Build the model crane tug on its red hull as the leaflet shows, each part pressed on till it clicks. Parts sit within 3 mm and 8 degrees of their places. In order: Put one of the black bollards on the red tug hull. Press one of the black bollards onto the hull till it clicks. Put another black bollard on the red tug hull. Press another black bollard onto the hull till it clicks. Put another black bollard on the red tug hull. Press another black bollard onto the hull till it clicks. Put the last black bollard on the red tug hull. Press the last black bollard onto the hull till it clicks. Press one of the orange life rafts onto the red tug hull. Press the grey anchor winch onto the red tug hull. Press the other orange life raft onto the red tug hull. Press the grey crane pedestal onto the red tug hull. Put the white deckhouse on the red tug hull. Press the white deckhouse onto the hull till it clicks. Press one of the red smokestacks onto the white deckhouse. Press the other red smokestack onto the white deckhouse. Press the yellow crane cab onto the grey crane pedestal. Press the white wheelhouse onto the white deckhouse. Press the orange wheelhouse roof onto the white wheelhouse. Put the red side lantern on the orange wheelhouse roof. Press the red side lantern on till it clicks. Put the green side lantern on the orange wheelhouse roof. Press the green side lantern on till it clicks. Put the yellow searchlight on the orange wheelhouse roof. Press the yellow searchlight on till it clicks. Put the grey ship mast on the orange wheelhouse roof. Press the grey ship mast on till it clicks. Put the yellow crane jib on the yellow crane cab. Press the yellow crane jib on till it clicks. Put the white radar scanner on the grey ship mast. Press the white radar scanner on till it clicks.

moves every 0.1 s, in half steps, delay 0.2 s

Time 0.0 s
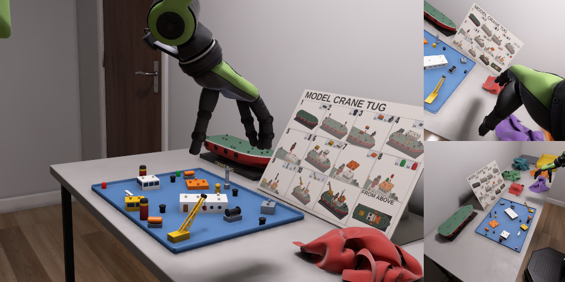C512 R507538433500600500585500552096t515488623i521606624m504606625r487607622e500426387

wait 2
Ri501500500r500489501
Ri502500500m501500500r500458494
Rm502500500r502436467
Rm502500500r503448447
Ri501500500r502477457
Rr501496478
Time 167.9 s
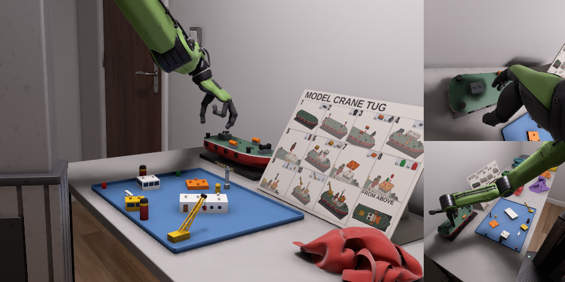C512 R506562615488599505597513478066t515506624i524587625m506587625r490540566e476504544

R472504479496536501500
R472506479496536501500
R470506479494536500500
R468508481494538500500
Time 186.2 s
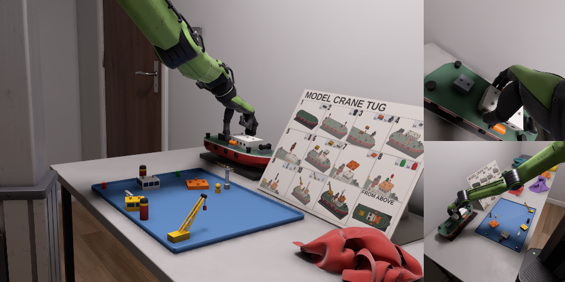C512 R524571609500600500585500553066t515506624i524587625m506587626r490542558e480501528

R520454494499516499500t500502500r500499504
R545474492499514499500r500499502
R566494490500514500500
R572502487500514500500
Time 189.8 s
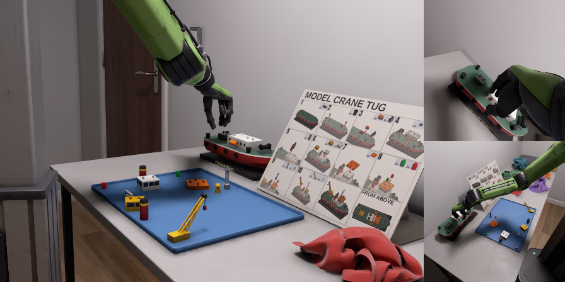C512 R505561603510599502567492573025t515527624i524567625m506566625r490540565e483510509

R404514443500470503500
R408516436500470503500
R414516430499472504500m500501500
R418516423496474504500
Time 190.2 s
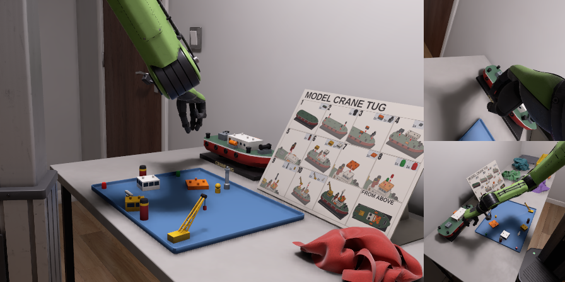C512 R485563591509599505548491587020t515530624i523565626m506565625r490540566e481515494

R425518419496476504500
R430520415494478506500
R435524412494480506500
R442530416494482506500
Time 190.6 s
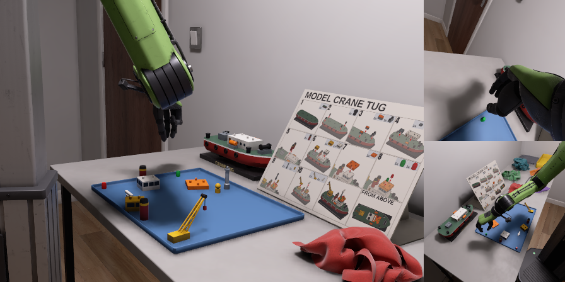C512 R469565576507600504531494595022t515529624i523566626m506566625r490540566e478517478

R455540438496486504500
R470542465497490503500
R483530486
R492512494499498501500
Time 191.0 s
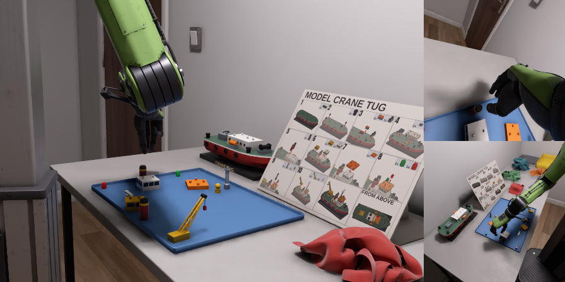C512 R458571559503600502518498598022t515529624i523566626m506566625r490540566e474517464

hold
R499500499
hold
hold
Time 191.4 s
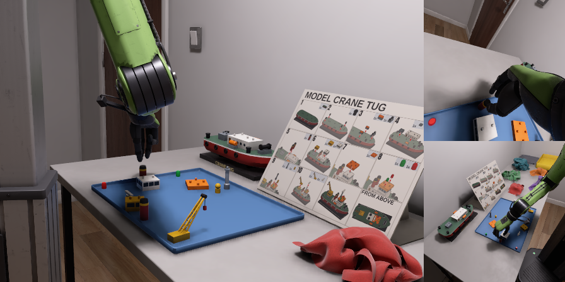C512 R456575557502600501516499599022t515529624i523566626m506566625r490540566e471518462

R500520503
R500540503
R500548500499500501500
R500540500
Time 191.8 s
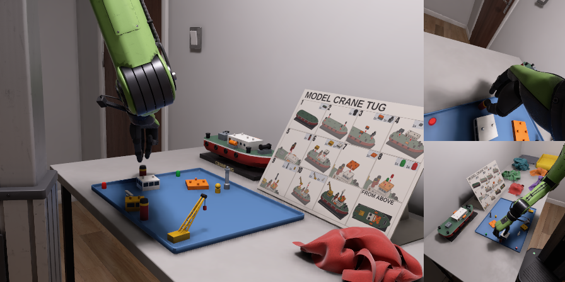C512 R456576558501600501516499599022t515529624i523566626m506566625r490540566e471518462

R500530500
R500520500501500501500
R500510500
R500504500500500500500
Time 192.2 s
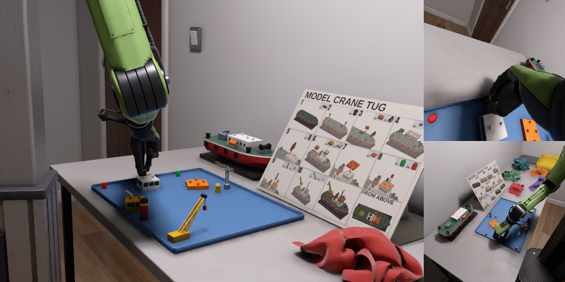C512 R456585558500600500515500599022t515529624i523566626m506566625r490540566e468520463

hold
hold
Rt500504500i500494499m500496500
Rt500505500i500493499m500495500
Rm500495500
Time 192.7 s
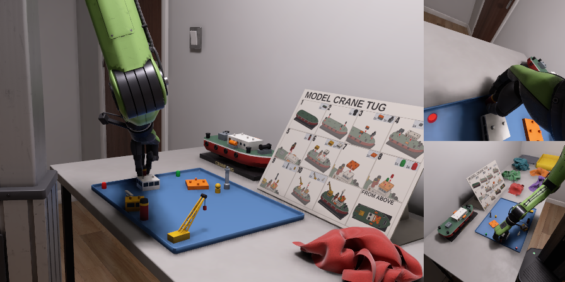C512 R456586558500600500515500599022t515529624i523566626m506566625r490540566e467520463

Rt500504500i500495500m500495500
Rt500502499i500499500m500499499
Rt500508498i500498499m500497498r500500498
Rt501513496i499496498m500495497r500500497
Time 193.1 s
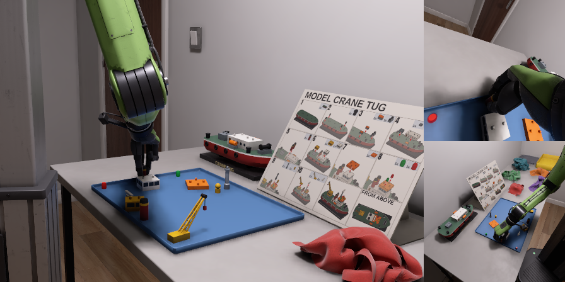C512 R456586558500600500515500599013t515532625i524559625m506561626r490540566e467520463

Rt501514495i499494497m500494497
R500496500t501514495m500493497r500500497
R501474501t501513496i499494498r500500497
R507450510501504499500
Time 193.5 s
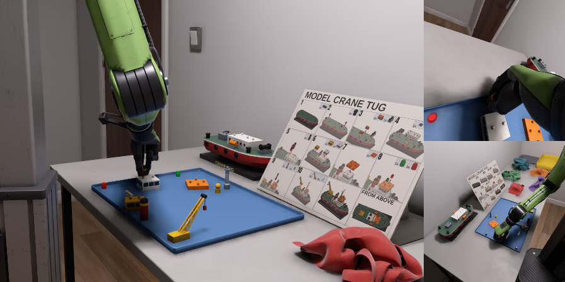C512 R456586558500600500515500599011t515534624i524559625m506561625r490540564e467520463

R523438534503508497500r500500497
R538440564504514496500
R548452582504518496500r500501497
R555462589504520496500
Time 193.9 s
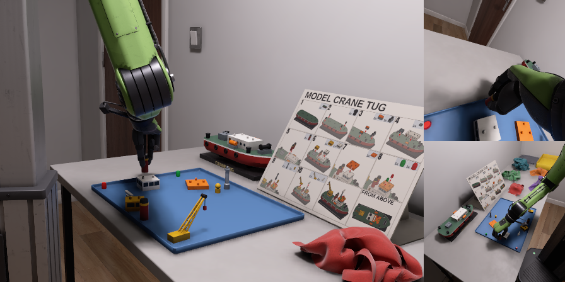C512 R458578561501600501518498598011t515534624i524559625m507561625r490540560e471519465

R562468588503522494500
R569470586503524494500r500501498
R575472581503526497500
R580472578503528497500
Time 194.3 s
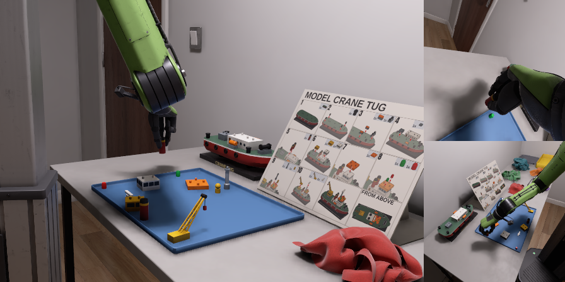C512 R469570578505600504532495595011t515534624i524559625m507561625r490541558e475519481

R586472572500530497500
R590472568500530497500
R595474558499534499500
R599472551500536500500
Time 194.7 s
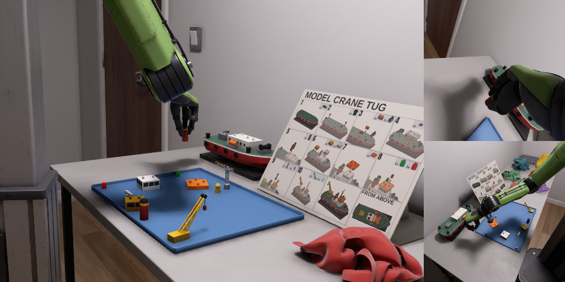C512 R485564595508600504550493586011t515534624i524559625m507561625r490542556e478516498

R599474543499538501500
R599476534500538503500
R596478523499538504500
R592482513499536504500
